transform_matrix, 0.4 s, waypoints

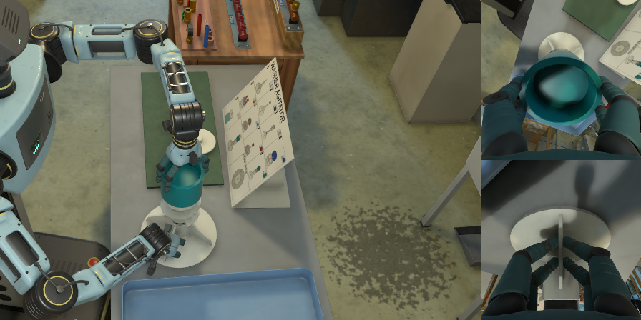R 461 -64 57, 10 46 -88, -98 21 0, 1, tips 19 -9 130, 19 8 131, -19 8 131, -19 -9 131. L 477 3 320, 0 0 -100, 73 68 0, 102, tips 19 59 131, 19 -59 131, -19 -59 132, -19 59 132. Base. Camera 589 -855 1516, 2 62 -79, 99 12 12
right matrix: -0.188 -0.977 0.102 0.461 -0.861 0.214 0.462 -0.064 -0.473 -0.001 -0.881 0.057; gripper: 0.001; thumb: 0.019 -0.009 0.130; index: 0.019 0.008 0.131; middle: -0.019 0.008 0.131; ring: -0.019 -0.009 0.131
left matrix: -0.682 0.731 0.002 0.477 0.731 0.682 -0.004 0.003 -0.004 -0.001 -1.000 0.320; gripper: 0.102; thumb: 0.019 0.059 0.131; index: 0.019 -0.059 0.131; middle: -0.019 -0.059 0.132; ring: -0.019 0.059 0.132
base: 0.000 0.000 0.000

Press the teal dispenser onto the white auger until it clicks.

right matrix: -0.186 -0.977 0.100 0.462 -0.861 0.211 0.462 -0.064 -0.472 0.000 -0.881 0.057; gripper: 0.000; thumb: 0.019 0.000 0.127; index: 0.019 -0.009 0.122; middle: -0.019 -0.006 0.124; ring: -0.019 0.009 0.122
left matrix: -0.682 0.731 0.000 0.478 0.731 0.682 -0.002 0.003 -0.001 -0.002 -1.000 0.324; gripper: 0.086; thumb: 0.018 0.036 0.134; index: 0.019 -0.023 0.133; middle: -0.019 -0.023 0.134; ring: -0.019 0.024 0.135
